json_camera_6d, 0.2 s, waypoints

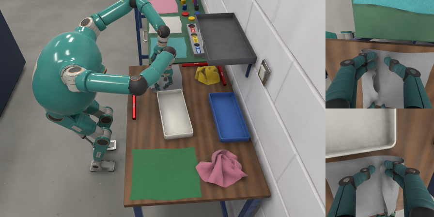R -7 -128 1502, -18 68 71, -98 -7 -17, 20, tips 0 -19 145, 12 17 146, -12 19 147. L -24 -282 1640, -13 67 73, 99 5 13, 18, tips 0 18 145, 12 -17 147, -12 -17 147. Base. Camera 1045, -1 -68 -74
{"right": {"position": [-0.007, -0.128, 1.502], "rotation": [0.069, 0.732, -0.678, -0.982, -0.070, -0.175], "gripper": 0.020, "thumb": [0.000, -0.019, 0.145], "index": [0.012, 0.017, 0.146], "middle": [-0.012, 0.019, 0.147]}, "left": {"position": [-0.024, -0.282, 1.640], "rotation": [-0.053, -0.737, 0.674, 0.991, 0.047, 0.129], "gripper": 0.018, "thumb": [0.000, 0.018, 0.145], "index": [0.012, -0.017, 0.147], "middle": [-0.012, -0.017, 0.147]}, "base": [0.000, 0.000, 0.000]}

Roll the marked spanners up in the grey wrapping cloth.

{"right": {"position": [0.000, -0.134, 1.497], "rotation": [0.069, 0.735, -0.674, -0.989, -0.040, -0.144], "gripper": 0.025, "thumb": [0.000, -0.021, 0.145], "index": [0.012, 0.021, 0.146], "middle": [-0.012, 0.021, 0.147]}, "left": {"position": [-0.015, -0.288, 1.635], "rotation": [-0.053, -0.736, 0.675, 0.994, 0.029, 0.110], "gripper": 0.024, "thumb": [0.000, 0.021, 0.145], "index": [0.012, -0.021, 0.147], "middle": [-0.012, -0.021, 0.147]}, "base": [0.000, 0.000, 0.000]}
